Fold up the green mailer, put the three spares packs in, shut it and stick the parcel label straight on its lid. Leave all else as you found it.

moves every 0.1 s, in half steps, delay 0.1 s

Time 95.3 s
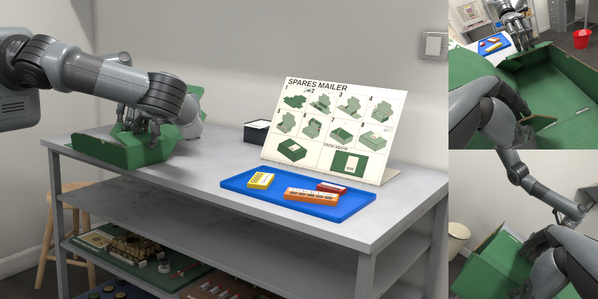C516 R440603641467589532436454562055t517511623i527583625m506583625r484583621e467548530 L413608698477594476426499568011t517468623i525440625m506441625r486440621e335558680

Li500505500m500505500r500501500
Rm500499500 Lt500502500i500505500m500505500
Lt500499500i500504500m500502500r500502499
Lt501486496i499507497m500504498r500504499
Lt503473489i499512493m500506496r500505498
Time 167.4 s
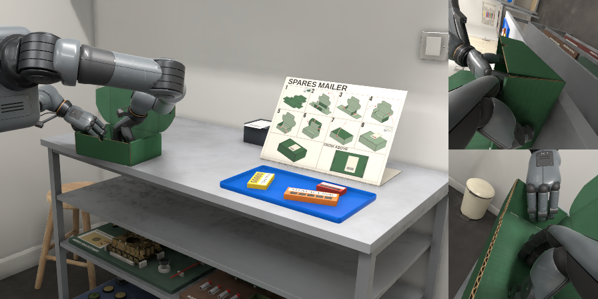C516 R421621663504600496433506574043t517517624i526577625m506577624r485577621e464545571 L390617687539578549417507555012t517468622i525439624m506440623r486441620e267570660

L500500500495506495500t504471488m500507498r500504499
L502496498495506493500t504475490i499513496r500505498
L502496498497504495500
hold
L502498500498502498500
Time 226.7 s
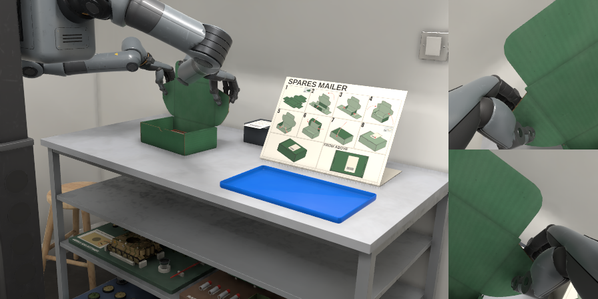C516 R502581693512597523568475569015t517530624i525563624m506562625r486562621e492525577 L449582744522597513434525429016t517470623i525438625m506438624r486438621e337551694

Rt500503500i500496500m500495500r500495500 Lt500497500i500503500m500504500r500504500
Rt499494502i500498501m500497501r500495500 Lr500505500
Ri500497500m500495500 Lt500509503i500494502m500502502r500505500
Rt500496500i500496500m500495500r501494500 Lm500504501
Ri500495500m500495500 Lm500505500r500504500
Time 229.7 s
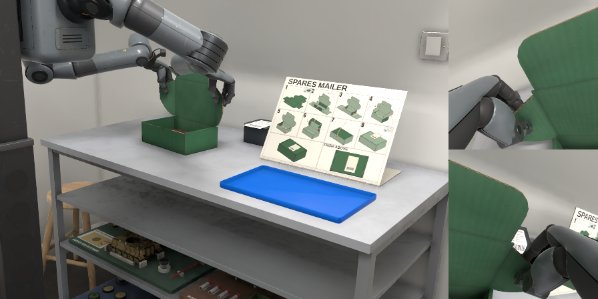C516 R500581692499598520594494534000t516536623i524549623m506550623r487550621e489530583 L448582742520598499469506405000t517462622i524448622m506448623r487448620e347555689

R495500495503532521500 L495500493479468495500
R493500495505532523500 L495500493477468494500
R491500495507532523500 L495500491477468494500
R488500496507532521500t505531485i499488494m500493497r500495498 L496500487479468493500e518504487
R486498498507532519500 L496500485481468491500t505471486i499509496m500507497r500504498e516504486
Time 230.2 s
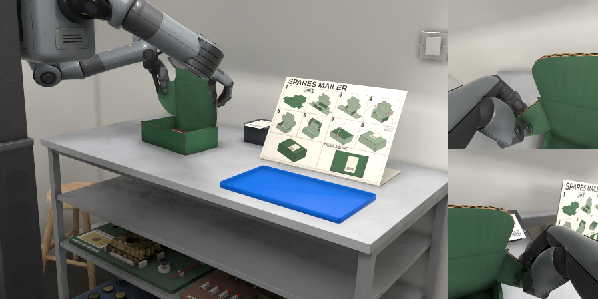C516 R498581691486596526599513506000t516535623i524549623m506549623r487549621e486534586 L447582739526596487497487401000t517463623i524449622m506448623r487448620e354557685

R484498500507530517500 L498500484483470491500
R482498501508526513500t504524490i499491495m500495497r500497499e491512507 L503502482487472492500t503478491i499507497m500506498r500502499
R481500503509520509500t501509497i500496498m500498499r500499500e493508505 L505502481491480493500t501492497i500503498m500502499r500501500e508504489
R481498507507512507500t500499500i500499500m500500499r500501500 L507500481493488495500t500501500i500500499m500500499r500499501e500500498
R481496507t499498500i500500499m500501500r500502500 L507500483i500500499m500499500r500497501e497498504
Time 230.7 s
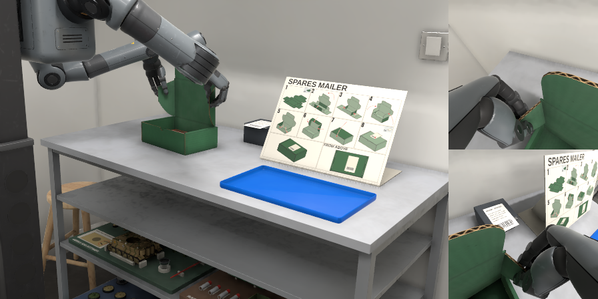C516 R494582691482592535595526482000t517535623i524551623m506550623r487548620e483537588 L447582735536592483522474406000t517463623i524447623m506448623r487450619e357558681

R483496507i500499499 L506498485t499501500r500498500e495498507
R485498506t499499500i500498499m500501500r500503500 L506498487t499501500i500501500m500499500r500498500e495500505
R487498506t500496500i500501499m500505500r499506500 L506500487t499504500i500499500m500496500r500495500
R487498506t500492500i501508499m500512501r499510500 L508500487t499507501i501494501m500491501r499489501
R487498508500496498500t500492500i501510499 L508500487502504500500t499508501i501492501m500491502r499491501
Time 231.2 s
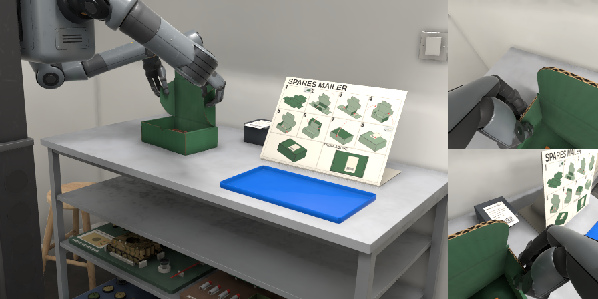C516 R491581691481591537594528480005t517532623i524556624m506552623r487552620e483538589 L448582733538591482524472407005t517466623i524442623m506446623r487447620e356558682

R489498508t500497500i501509500m500508501r499510501 L508500489t500504500i501491501m500493501r499492501
R489498508t500502500i501506500 L507502491i501494501
R489500508 L510502489t501499500i500496500
R489500506i500500501 L510500489i500499500
Ri500497501 Li500501500
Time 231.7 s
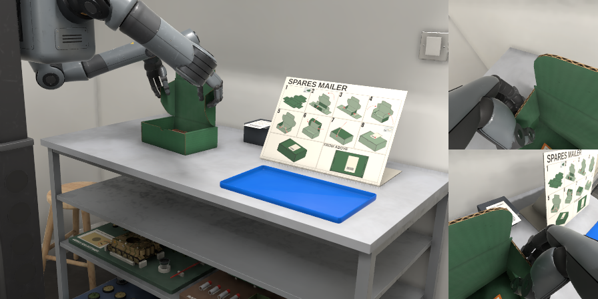C516 R488580693482591537594527481022t517528623i526570624m506564624r486564621e482538590 L449581730537591483523473407022t517472623i526430625m506436624r486436621e357558681

Ri500496500 Li500503500
Ri499494500 L505502497i500505500
Ri499493499 Li499506500
Ri499493499 Li499507500
R495502503i499493499 Li499506499
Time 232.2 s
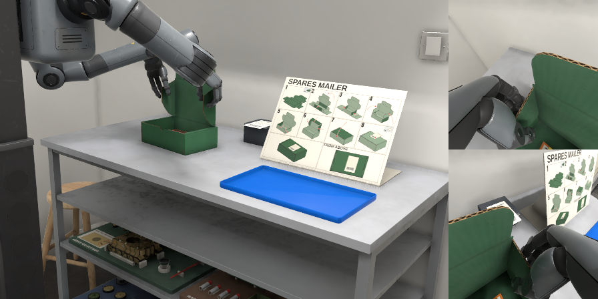C516 R488580693482591537594527481021t517529623i525569625m506564624r486565621e482538590 L449581730537591483524473407022t517471624i526430625m506436624r486435621e357558681

Ri499493499 Li499506499
Ri499493499
Li500505499
Li500505499
hold
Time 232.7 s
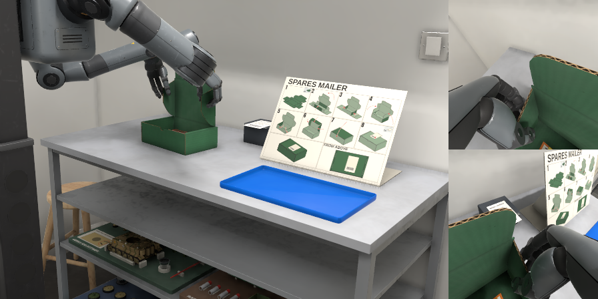C516 R488581693482591537594527480019t517529623i525565625m506564624r486565621e482539590 L449581730537591483524473407020t517471624i525433625m506436624r486435621e357558681

Rt500498501i500497499m500502501r500502500 L503500496t500502500i500503499m500498501r500498500
R507500497m500502500 L495500507500502498500
R518500491502500502500t500499500 L487500520498500498500m500498500
R522500491500494498500i500498499 L488498525500506500500i500502499
R517500496497484493500i500499499 L493498519506514503500i500501499
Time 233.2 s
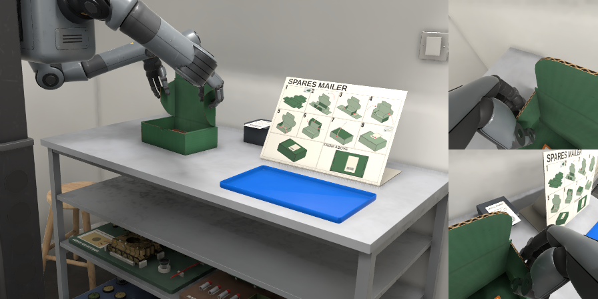C516 R490581692481591537594528480021t517527624i525564625m506566624r486566621e482538589 L448582732538591483523472407022t517473624i525434625m506434625r486434621e356558681

R516500498493478491500i500500499 L498500516509520505500i500500499
R514498500493478491500 L498500514509520505500t500502500i500497500m500498500r500498500
R508500499497486493500i500502500 L494484513507514505500t500507500i501491501m500493500r499493500
Ri500502501 L490466511504508503500t500507500i501492501
R500500498i500502501 L488454510
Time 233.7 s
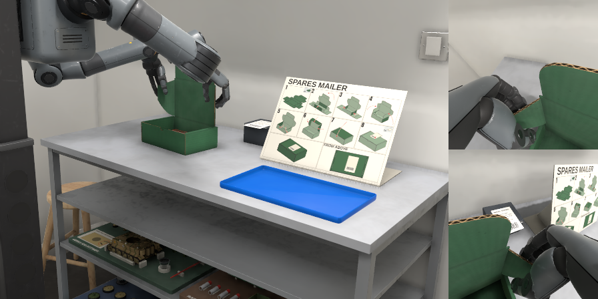C516 R494581691482593531598521495021t517527623i525564624m506566624r486566621e485536587 L446580736532593483511479403027t517475624i525432624m506431624r485431621e354556685

L486454510t500501500i500500501m500499500r500499500
Ri500501500 L490468515500512488500t500503500i500498500m500498500r500497500
L493486521500528474500m500498500e451504505
R500500500 L492500527499540465500t500502500r500498500
L491506531500546460500
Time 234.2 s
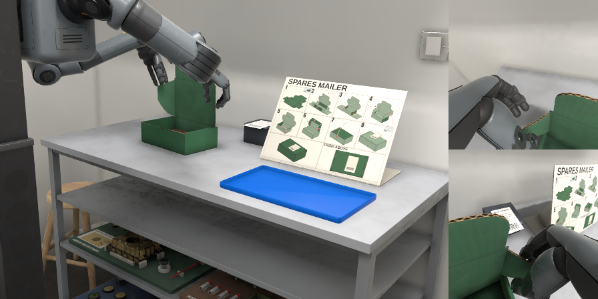C516 R494581691482593531598521495022t517527623i525566624m506566624r486566621e485536587 L444571740538590480498479402039t517481624i526426625m506426624r485425621e349556688

L493510531500546458500
L495512532498546457500
L495514534498546457500
L495512536499544455500
L497512536499544455500
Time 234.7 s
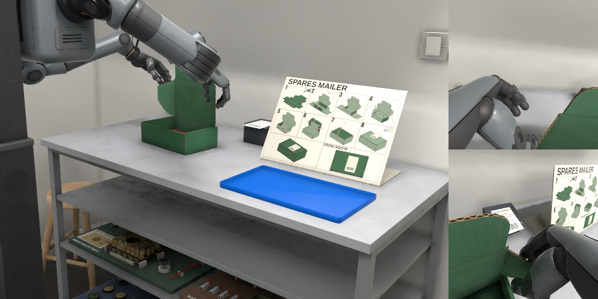C516 R494581691482593531598521495022t517527623i525567624m506566624r486567621e485536587 L443573748555572458450488414040t517482624i526425625m506425624r485424621e337555689

L499514534500544458500
L514526512501534468500
L531544484499518480500
L528538478499508492500
L512516488500502498500
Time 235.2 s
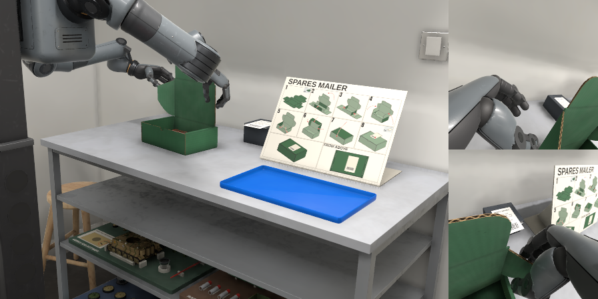C516 R494581691482593531598521495022t517527623i525567624m506566624r486567621e485536587 L446580751558553439424508435041t517482624i526425625m506425624r485424621e345550695

hold
hold
hold
hold
hold
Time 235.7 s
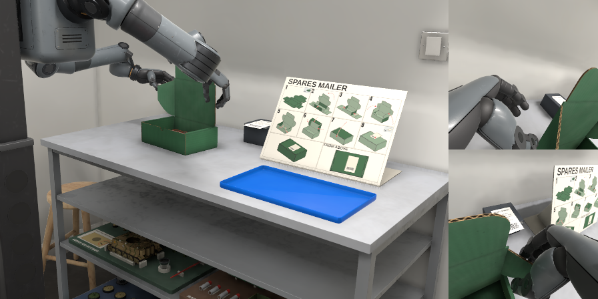C516 R494581691482593531598521495022t517527623i525567624m506566624r486567621e485536587 L447582750558553438424509436041t517482624i526425625m506425624r485424621e346550695

L500500500
hold
hold
hold
R500500500498498498500t500501500i500499500m500499500r500498500 L509500491506516503500
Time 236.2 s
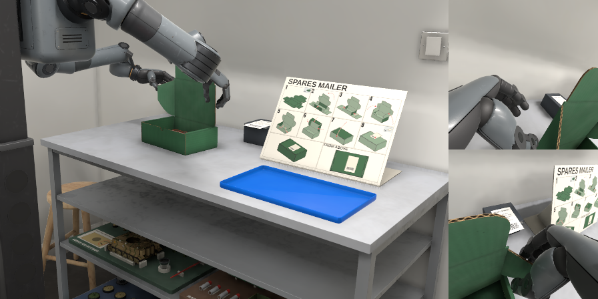C516 R494581691482593531598521495022t517527623i525567624m506566624r486567621e485536587 L448582750558553438424509436041t517482624i526425625m506425624r485424621e347550695

Rt500502500 L517498480512534504500
R500500498498498498500t501510498i500495499m500498499 L521496479514542504500
R500502498t502518495i499491498m500495499 L521498479511538506500t500501500i500499500m500499500r500499500
R494500499503508505500t502519494i499490497m500494498 L517498478507524505500
R486500500507520509500t501511496 L511498479504512503500m500499500
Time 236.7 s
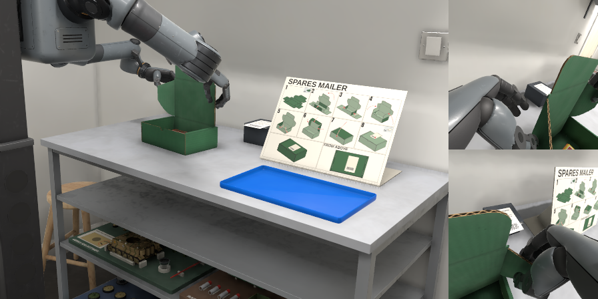C516 R494581691483594530598519495005t518539621i525561623m506563624r486565621e485535587 L452582745537560429408511461041t517482624i526424625m506424624r485424621e357542701

R482498501508526511500t499486504i500506502m500503501e491512507 L507498479502506500500t500501500
R481498503508524511500t498482505i501507502m500504502 L507498479t500497500i500503500m500503500r500503500
R485498506505514507500t498482504i501507502m500504502 L509502481500496500500t500494500i500505500m500505500r500505500
R489500504t499494501m500502501 L508502485498492500500
R491500505t500501500 L506502485496490499500i500502500m500501500r500503500
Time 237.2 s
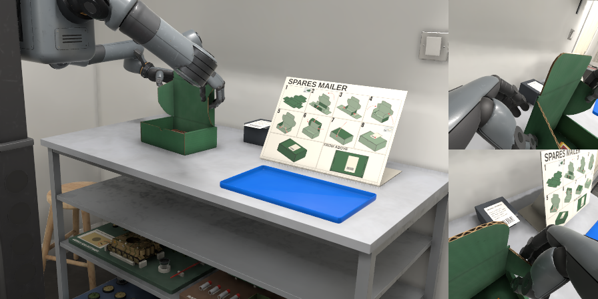C516 R490581692481590538594528479023t516526624i525567625m506566625r486565621e482539588 L454582740535561429408510463037t516481624i526427625m506427624r485427621e358543700

R491500505498498498500 L508500485494490497500t502486497i499507499m500503499
R491500507i500499500m500499500 L508500485494490497500t503477494i499512497m500506498
R491500507i500498500 L508500487496488497500t503480495i499510498m500506499r500505500
Rt500501500i500496500m500499500 L508500489496484497500t503481495i499509498m500506499r501506500
R496502501i500495500 L508500487495482495500t502490498i500507499m500502500
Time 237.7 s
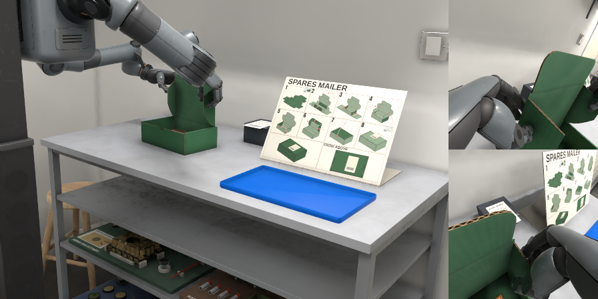C516 R488581693482591537594527479022t517528624i526569626m506565625r486565621e482539590 L455582737543558431412510454015t516466621i525435623m506434623r485431621e353548696

Ri499494499 L510500485495480493500t502490498i499509498m500503500r500505500
Ri499493499 L513498484495480491500t502490497i499510498m500504500r500504500
L513500484497480491500t502488496i499510497m500505499r500504500
Ri499493498 L512500486497480493500t502486495i499510497m500504499r500503500
Ri499493498 L512500490496486497500t503486495i499510497m500503499r500503500
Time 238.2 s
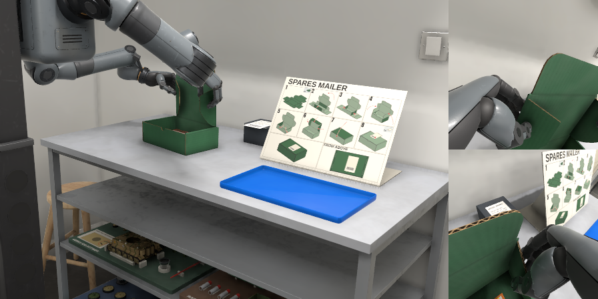C516 R488581693483591537594527479020t517529624i525567626m506565625r486565621e482539590 L458582735559553439423513438005t516461620i525440623m506439622r486438621e348555688

Ri499492498 L513500492493492503500i499510497m500503499
Ri499492498 L513500496493494505500t503488496i499510497m500503500r500502500
Rt500500499i499491497 L513498496495494505500t503486495i499511497m500504500r500502500
L513498494495494505500t504484494i499512496m500504499r500502500
Ri499490497 L511498494495494505500t504483493i499513495m500506498r500503500
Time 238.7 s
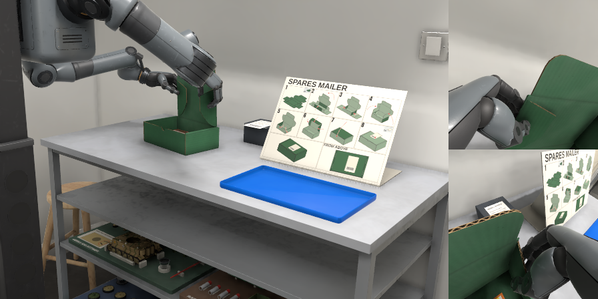C516 R489581693483591537594526479021t517529624i525568625m506565625r486565621e482539590 L460582735562552442429507430000t515458620i524442623m506442623r486441621e347557686

Ri499489497 L509498493t505481492i499514494m500507497r500505498
Rt500502499i500494498m500498499r500495500 Lt505480491r500506498
Rt500507499m500497499 Lt505479491i499515495m500507497
Rt501511498i499491498m500496499 Lt506478490i499515494m500508497
Rt501515496i499487497m500495498r500498500
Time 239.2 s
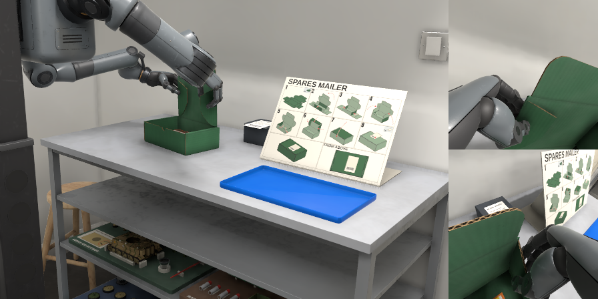C516 R489581693483591537594526478018t518532622i526569625m506563624r486561621e482539590 L460582735563553442430505429000t514459620i524443623m506442623r486442621e347557685

R492502499502500500500i499487497 L507500493503504496500
R491504495504502499500t500504498i499488497m500499499 L507500493507506493500
R489506494504502499500t499496501i499490498m500502501 L505500493509508491500
R489506492504502499500t499493502i499492498 L503500492509508491500
R487508492504502499500t499494502m500502501 L501500492507504491500
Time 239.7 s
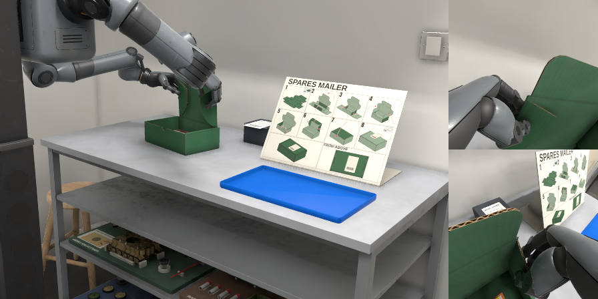C516 R488581691486591539594525476011t518537621i526569625m506560623r486560621e481540589 L460582735563552442428512432000t515459621i524444623m506443623r487444621e347557685

R487508494503500496500i500494499 L498500490505502491500
R487508494503498496500m500501500 L494500487507502493500
R489510494504498499500i500496499 L494502487507502493500
R487512494504498499500t500499500i500496499m500501500 L492504487507500491500t506477489m500508495r500504498
R485512492505498497500t500499500 L492504485508500489500
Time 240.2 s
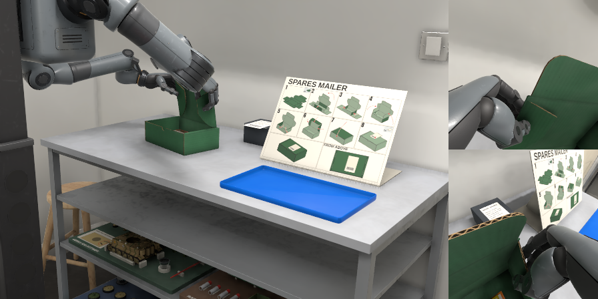C516 R486583689489590543594523476016t517532623i525568625m506562624r486560621e480542586 L459582733566552445428521434000t515459621i524444623m506443623r487444621e346559683

R485514492505498497500 L491506482510500489500
R485514492505498497500t500503499i499494499 L489508482510502489500
R485516490505498495500t501505499i499493499m500499500 L489510482510502489500
R487516492505500495500t501506499i499492499 L491512482510502489500
R487518492505500497500 L491514482510502489500
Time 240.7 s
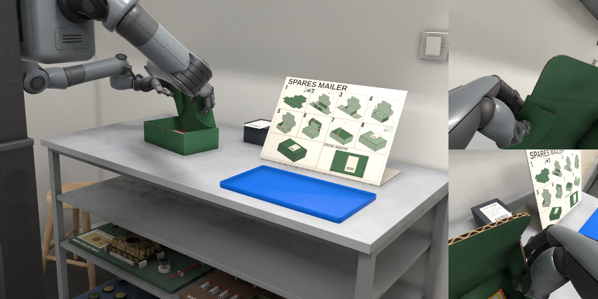C516 R483586686494588546595519477014t517534622i525567625m506562624r486560621e479544582 L455583730571549450431534436000t515459621i524444623m506443623r487444620e342562678

R487518492505498497500t500502500i500494499e498502486 L489516482510502489500
R487520492505498495500t499499500i500495499e498502486 L489518480510500489500
R489522492505498495500t499497500i500496499m500501500e496506487 L491520482510500489500
R489522494505498497500t499496500i500497499e494508487 L491522482510502489500
R491520495505498497500t500498500i500499499e496506487 L492522485509502491500t505478490m500509495r500504499
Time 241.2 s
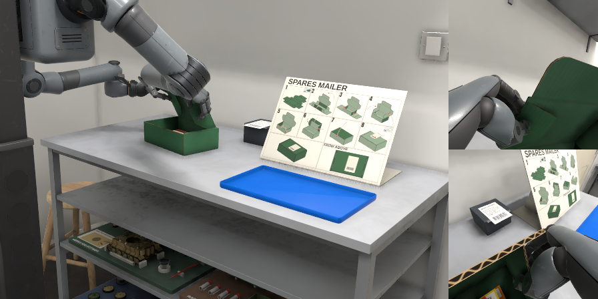C516 R480590684498587550596515477014t517533622i525566625m506562624r486560621e478545579 L452586727576546454436548440000t515459621i524444623m506443623r487443621e341564672

R495514491505498497500t500501500i500499500 L496520487507500493500
R498504484t500501500i500502500m500501500r500502500 L500516490
R494482473t500499500i500503500m500502500r500503500 L503514492500500500500
R489464466498498500500t501500500i500501500m500501500r500502500 L505512495500502500500
R499454465493488495500t500499500m500501500r500501500 L503514496502502500500e497498504
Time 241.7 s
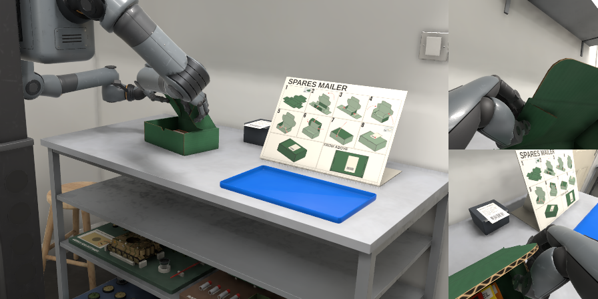C516 R478589679499585552597514479018t517532622i525569624m506564624r486562621e478546574 L450587725579544457439555443000t515459621i524444623m506443623r486442621e341565669

R516452472483474489500t500492500i500505500m500507500r499510500 L501516494502500498500e491498505
R535454483476460484500t499485501i501511500m500513501r499516500 L497520493505500497500e492500501
R546458491471452479500t500483501i501512500m500516501 L497522491505500495500t505477490m500511494r500506498e494500497
R547458497469450479500i501508500r499511500 L497522491505500495500e496500497
R538460504470450481500t500498500i500498500m500501500r500501500 L497524491505500495500e498500498
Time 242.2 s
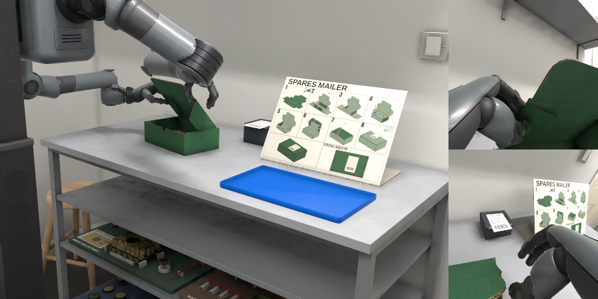C516 R484577672498594534600498509044t517517623i527579625m506578625r485577621e486534568 L449589724581542459441560446000t515459621i524444623m506443623r486442621e339565669

R517464519474446482500t500497500i500501500m500502500r500504500 L497524495505500495500
R497470534478444485500t500494500i500504500m500505500r499506500 L497524495505500497500
R480474550482442487500e517464533 L499522496503500496500
R469476560483442489500e515468545 L498522498503500496500e500500502
R458480562483446489500 L500522498502500498500e495498507
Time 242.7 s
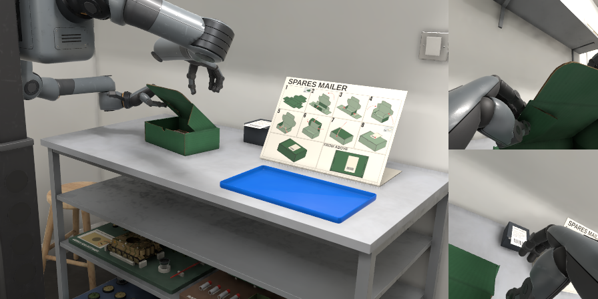C516 R484568680501599513581491558057t517510623i527583625m506584625r484584621e493521571 L448591722583539461445567450000t515460621i524445623m506443623r486442621e340565668

R450490563485452490500i500501500 L500520498502500498500t506476489i499513495e497498508
R440504564493472495500 L500516500
R430518564
R421526565
R426524562e466526580
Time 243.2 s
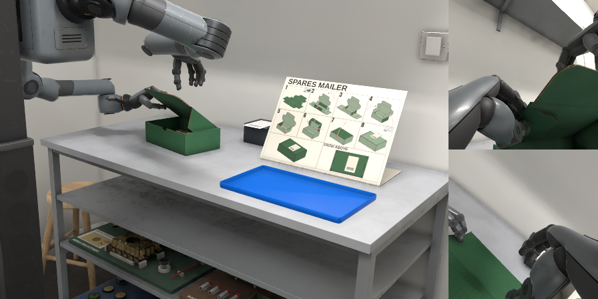C516 R468568696504600505561493579059t517509623i527584625m506585625r484585621e492521590 L448592722584538462447570452000t514460622i524446623m506443623r486441622e339565669

R454516539
R485506516
hold
hold
Li499511495m500512493r500507497
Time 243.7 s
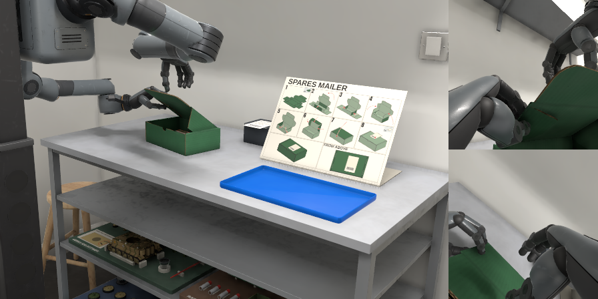C516 R460571703504600506561493579059t517509623i527584625m506585625r484585621e487525601 L448592722584538462447570452000t514460622i524446623m506443623r486441622e339565669

R502502502
R504504503
R503504505
R503504505
hold
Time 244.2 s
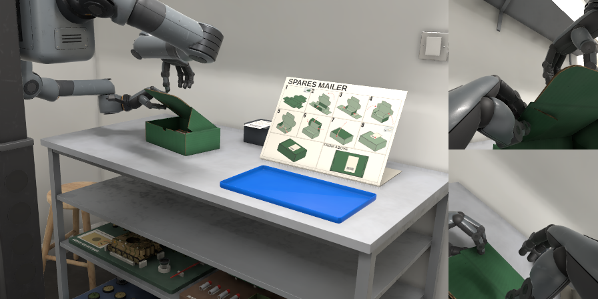C516 R460571703504600506561493579059t517509623i527584625m506585625r484585621e487525601 L448592722584538461447570452000t514460622i524446623m506443623r486441621e339565669

hold
R499512494
R494522487500502500500
R492526485
R492526485500502500500
R492526487
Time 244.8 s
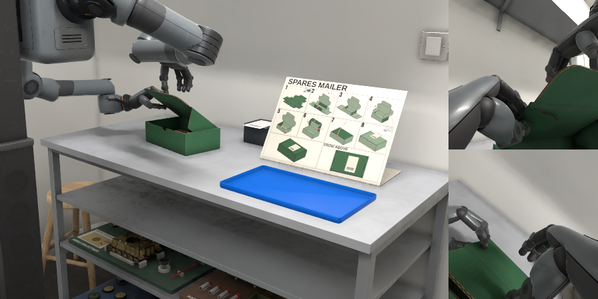C516 R458574701504600506562493578059t517509623i527584625m506585625r484585621e486527599 L448592722584538461447569452000t514460622i524446623m506443623r486441621e339565669

R492526489500502500500 Lt507475489i499509496
R491524491500500498500t499498500
R491526491503500496500t499497500
R493526493505500497500t498496500 Lt509473487i500507497m500512493r500507497
R497526495505500495500t498495501 Li500505498
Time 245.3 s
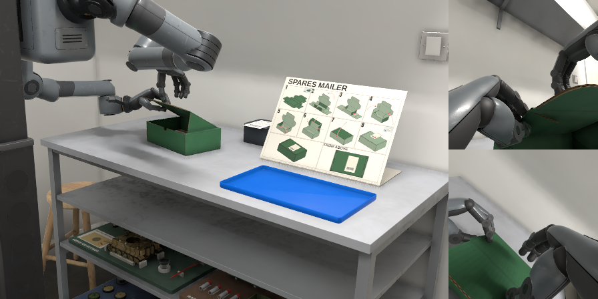C516 R456580698506600507563491577056t518512623i527584625m506585625r484585621e485530597 L448594722584538461446569452000t513462622i524448622m506444622r486440621e339565669

R498524498507500493500
R500524498507500493500i500499500m500499500r500499500e497506495 Lt510471486i500503499
R500522498509500491500e497506493 Lt510470486i500501500
R502520498514500488500t500499500e495512491 Lm500511494r500508497
R504520499516500486500t500501499e496514489 Lt511469485
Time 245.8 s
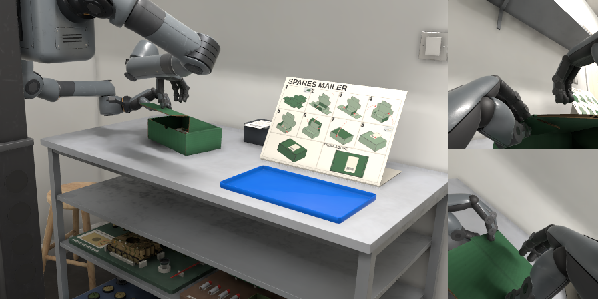C516 R456584698511599513562483576060t516507624i527584625m506584625r484584621e484532596 L448594722584538461446569452001t512464623i524451621m506444622r486439622e340565669

R504520499514500488500t500499499i500497500m500497500r500497500
R504518501512500490500t500506500i500495500m500495500r500495500
R502518500509500491500t500512500m500495500
R502520500509500491500t500514500i500495500m500495500r500495500
R504518501509500493500t501512500i500495500m500495500r500495500 Lt512469486
